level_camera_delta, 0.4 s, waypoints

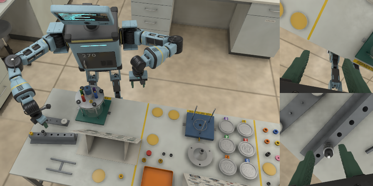R -631 1367 740, 0 100 0, 81 0 -58, 44. L -9 1200 933, 0 100 0, -100 0 -7, 60. Base. Camera 1539, 0 81 59, 100 0 0

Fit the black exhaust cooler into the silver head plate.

R474516479499499501500 L500500500 B500500500
